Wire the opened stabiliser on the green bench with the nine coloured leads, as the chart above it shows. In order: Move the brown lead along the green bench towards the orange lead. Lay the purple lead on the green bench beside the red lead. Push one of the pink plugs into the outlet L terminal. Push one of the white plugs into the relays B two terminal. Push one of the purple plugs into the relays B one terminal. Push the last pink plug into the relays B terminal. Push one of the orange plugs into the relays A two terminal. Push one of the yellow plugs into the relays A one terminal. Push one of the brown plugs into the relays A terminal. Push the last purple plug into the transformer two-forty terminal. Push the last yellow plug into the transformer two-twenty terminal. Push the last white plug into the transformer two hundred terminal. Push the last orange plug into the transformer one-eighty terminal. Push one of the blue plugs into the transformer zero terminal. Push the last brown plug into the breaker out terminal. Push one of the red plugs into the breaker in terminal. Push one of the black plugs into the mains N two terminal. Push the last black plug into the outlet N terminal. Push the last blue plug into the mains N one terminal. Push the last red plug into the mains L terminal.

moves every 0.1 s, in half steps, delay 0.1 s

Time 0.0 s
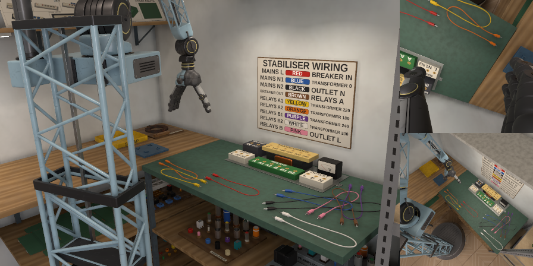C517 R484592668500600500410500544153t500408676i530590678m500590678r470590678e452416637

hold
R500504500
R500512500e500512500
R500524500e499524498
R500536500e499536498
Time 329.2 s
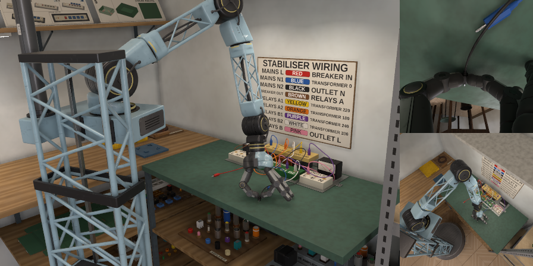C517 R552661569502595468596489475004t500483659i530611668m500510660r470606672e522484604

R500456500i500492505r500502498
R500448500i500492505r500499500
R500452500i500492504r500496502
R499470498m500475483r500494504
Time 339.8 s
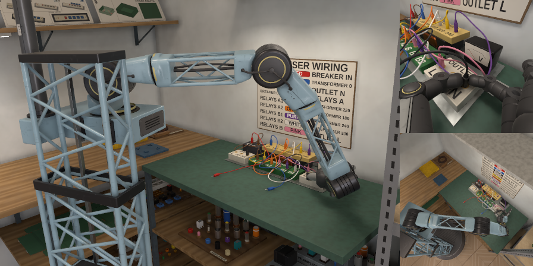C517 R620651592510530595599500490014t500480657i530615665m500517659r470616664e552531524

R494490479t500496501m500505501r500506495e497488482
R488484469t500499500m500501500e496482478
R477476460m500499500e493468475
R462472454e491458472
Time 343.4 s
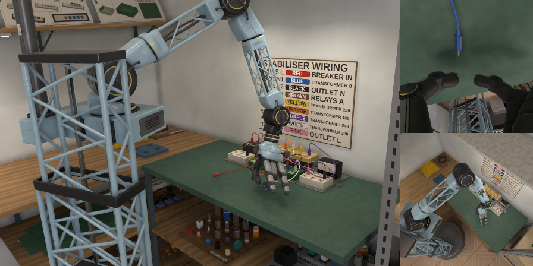C517 R554654580476595478539489409026t500475658i530625657m500523660r470625657e527482593

hold
hold
R516504511
R531508521
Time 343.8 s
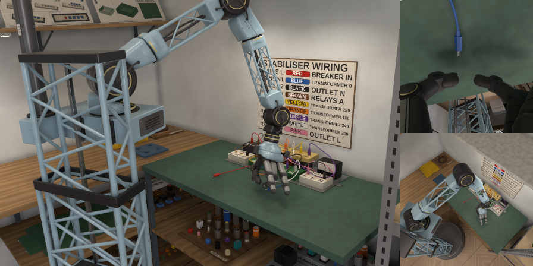C517 R554654580476595478539489409026t500475658i530625657m500523660r470625657e527482593

R539512525498500501500
R539510525
R538510526
R537512525
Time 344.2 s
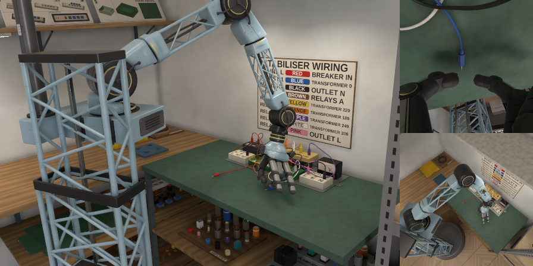C517 R561656585475594478539489409026t500475658i530625657m500523660r470625657e529487595

R524518515502502499500
R508524504
R500520500
R498514501
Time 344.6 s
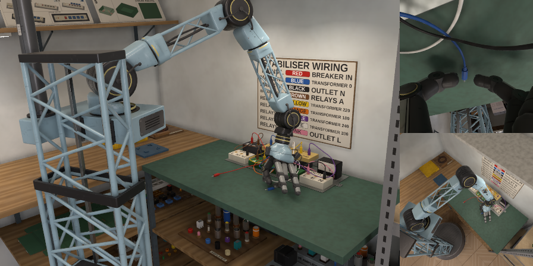C517 R566661588475594478538489408026t500475658i530625657m500523660r470625657e531493597

R500508500
hold
hold
hold
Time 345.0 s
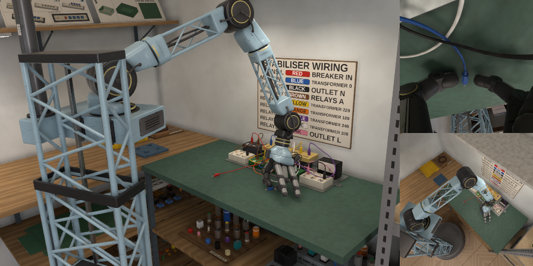C517 R566662588476595478538489408026t500475658i530625657m500523660r470625657e531493597

Rt500501500m500499500
Rt500505500m500495500
hold
Rm500495500
Rt500503500m500495500
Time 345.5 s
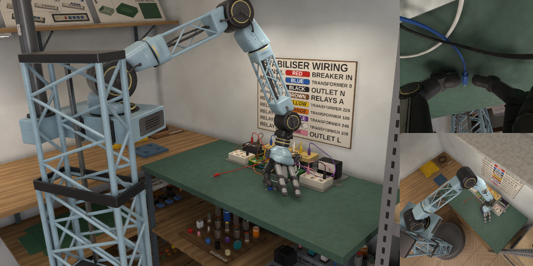C517 R566662588476595478538489408018t500478658i530625657m500519660r470625657e531493597

Rt500503500m500495500
Rt500503500m500495500
Rt500504500m500495500
Rt500504500m500495500
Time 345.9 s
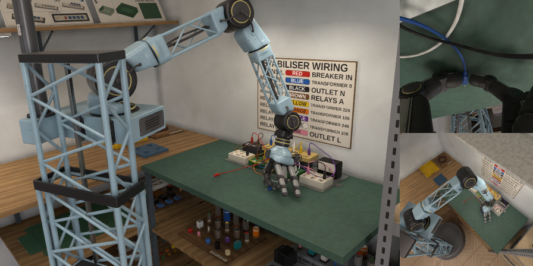C517 R566662588476595478538489408009t500481658i530625657m500514660r470625657e531493597

Rt500504500m500495500
Rt500504500m500499500
Rt500505497i500497503m500492495r500498502
Rt500510493i500494505m500483488r500495505
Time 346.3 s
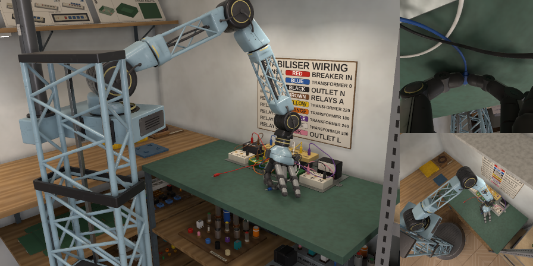C517 R566662588476595478538489408004t500484659i530625657m500511661r470625657e531493597

Rt500514489i500493506m500475482r500491508
R500498500t500514490i500492506r500491507
R498492501t500516490i500492506m500474483r500492506
R498484501i500492506r500492506
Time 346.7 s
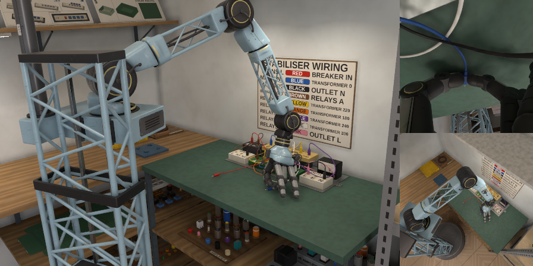C517 R566662588476595478538489408004t500484658i530616663m500511660r470616665e531493597

R500470500i500492505r500492505
R500458500i500492505m500475482r500492505
R500448500t500516489i500492505
R499450498i500492505r500494503
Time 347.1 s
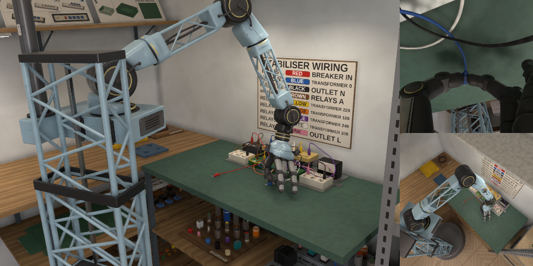C517 R566655588476595479538489408004t500484659i530607670m500511661r470606671e529488596

R502468499i500492504r500494503
Ri500493503r500494503
R500500500i500495502r500494503
Ri500496502r500495502
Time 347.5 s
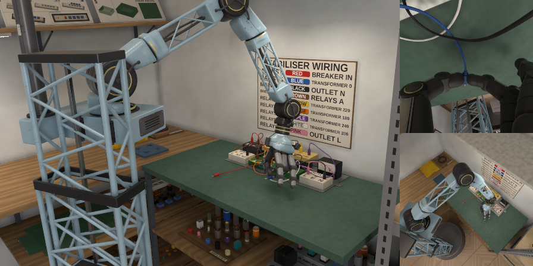C517 R566650588476595478538489408004t500484659i530597675m500511661r470599675e527483595

hold
hold
R471484512500500497500e484472502
R441470525503500490500
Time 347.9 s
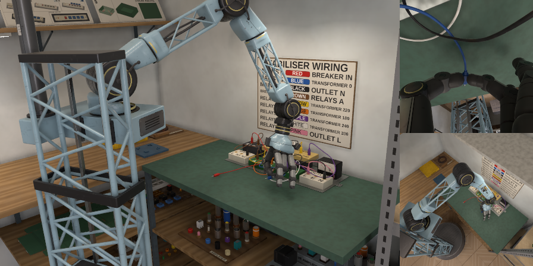C517 R566649588476595478538489408004t500484659i530594676m500511661r470595676e527483596

R424460543510502477500
R423462557516504465500
R432466565519506455500
R437470569518508451500
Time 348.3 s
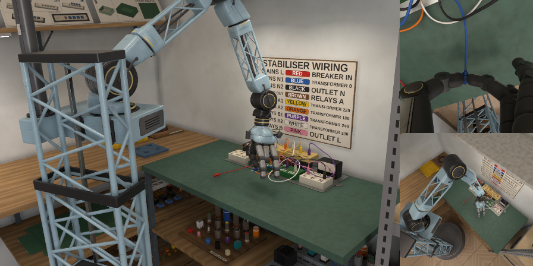C517 R551642598494599487535490407004t500484659i530594677m500511661r470595676e515468598

R446474567517508454500
R454478565516508458500
R462482565514508462500
R462486569512508460500e419502575
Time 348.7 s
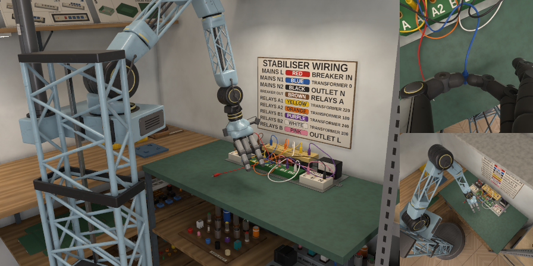C517 R541637612525597499526492404004t500484659i530594677m500510661r470595676e497458609

R463488574510508457500e428512570
R467490576510508454500e435524570
R471492580510508454500e445536570
R475496582510508454500e444550575
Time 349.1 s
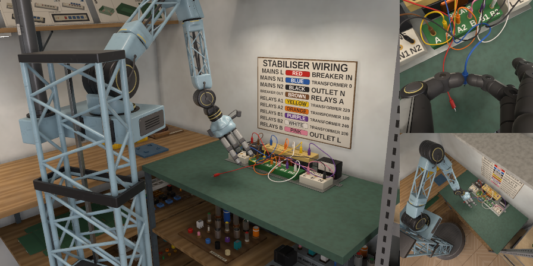C517 R534634627552585505518494402003t500484659i530594677m500510661r470595676e482459623

R479500584507510454500e436566587
R484506591507510450500e426586597
R492510597507512444500e426608600
R500518598507512444500e439622592
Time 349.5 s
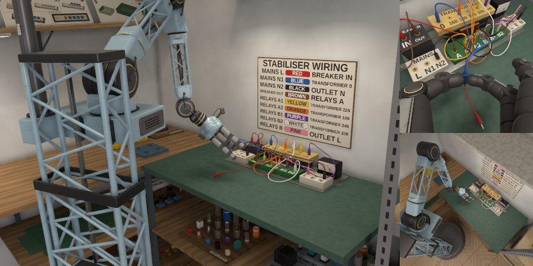C517 R531633645578563505510496401003t500484659i530594677m500510661r470595676e469471639

R509524594505512448500e447628581
R525532589504508459500
R540542585502504473500
R548544569502502486500
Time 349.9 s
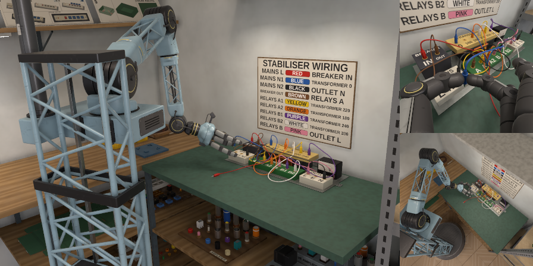C517 R534637664594535500501498400003t500484659i530594677m500510661r470595676e458495655

R548540546
R535526526
R516512511
hold
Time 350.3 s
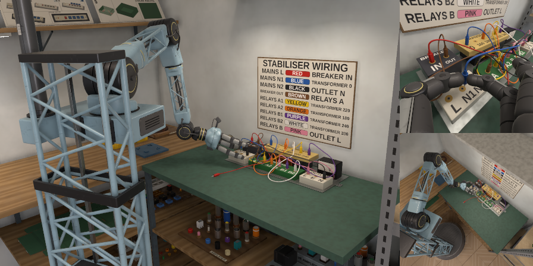C517 R542643672595531499500498400004t500484659i530594677m500510661r470595676e460508658

hold
hold
hold
R502506503504500495500
R504512505505500491500
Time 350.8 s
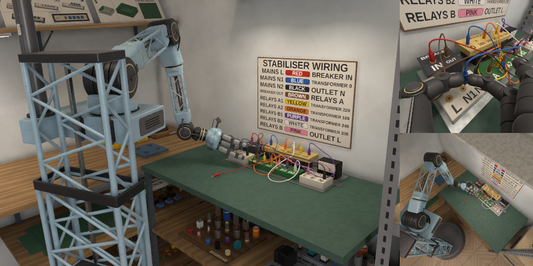C517 R542643672595531500500498400004t500484659i530594677m500510661r470595676e461508658

R502514503
R500512500
R499514498
R500516500
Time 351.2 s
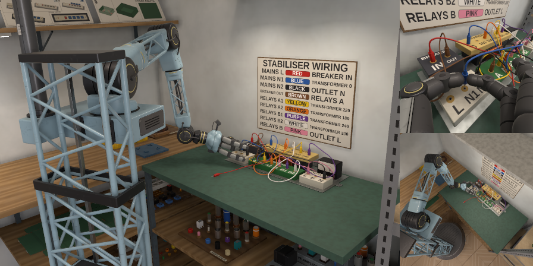C517 R543646673596528500500501400004t500484659i530594677m500510661r470595676e460513659

R500516503
R500514500
R500512500
R500508500500500500500
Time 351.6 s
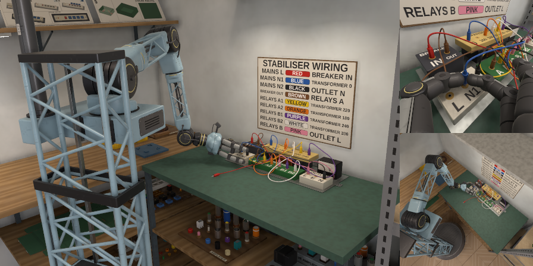C517 R543648673596527501500501400004t500484659i530594677m500510661r470595676e460516660

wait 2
R500500500t500512492m500481487r500499500
R500498500t500504497m500493496r500499500
R503498500t500499500m500500501r500501500
R506496501m500501500r500501500
